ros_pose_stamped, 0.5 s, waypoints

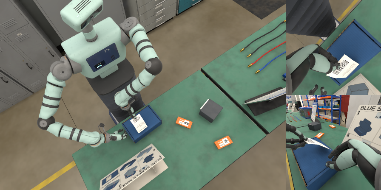R 397 -144 149, -35 60 -72, 87 50 0, 9, tips 13 29 105, 18 50 105, 3 51 105. L 368 -30 169, 79 3 -61, 61 2 79, 0, tips 14 -36 104, 18 -43 105, 3 -42 105. Base. Camera 796 -105 1320, -41 16 -90, 55 83 -11
right_pose: {position: {x: 0.3971, y: -0.1441, z: 0.1491}, orientation: {x: -0.466, y: -0.801, z: -0.187, w: 0.326}}
right_gripper: {position: 0.0088}
right_thumb: {thumb_x: 0.0129, thumb_y: 0.0288, thumb_z: 0.1046}
right_index: {index_x: 0.0175, index_y: 0.0499, index_z: 0.1052}
right_middle: {middle_x: 0.0032, middle_y: 0.0506, middle_z: 0.1049}
left_pose: {position: {x: 0.3675, y: -0.0302, z: 0.1688}, orientation: {x: 0.626, y: 0.645, z: 0.316, w: 0.305}}
left_gripper: {position: 0.0000}
left_thumb: {thumb_x: 0.0140, thumb_y: -0.0356, thumb_z: 0.1041}
left_index: {index_x: 0.0183, index_y: -0.0426, index_z: 0.1055}
left_middle: {middle_x: 0.0025, middle_y: -0.0421, middle_z: 0.1050}
base: {forward: 0.0000, left: 0.0000, turn_left: 0.000}

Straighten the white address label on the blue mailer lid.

right_pose: {position: {x: 0.3975, y: -0.1441, z: 0.1490}, orientation: {x: -0.466, y: -0.801, z: -0.187, w: 0.326}}
right_gripper: {position: 0.0089}
right_thumb: {thumb_x: 0.0127, thumb_y: 0.0291, thumb_z: 0.1043}
right_index: {index_x: 0.0175, index_y: 0.0507, index_z: 0.1054}
right_middle: {middle_x: 0.0036, middle_y: 0.0506, middle_z: 0.1049}
left_pose: {position: {x: 0.3671, y: -0.0297, z: 0.1685}, orientation: {x: 0.625, y: 0.646, z: 0.314, w: 0.307}}
left_thumb: {thumb_x: 0.0166, thumb_y: -0.0643, thumb_z: 0.0882}
left_index: {index_x: 0.0153, index_y: -0.0226, index_z: 0.0950}
left_middle: {middle_x: 0.0041, middle_y: -0.0345, middle_z: 0.1008}
base: {forward: 0.0004, left: 0.0000, turn_left: 0.000}
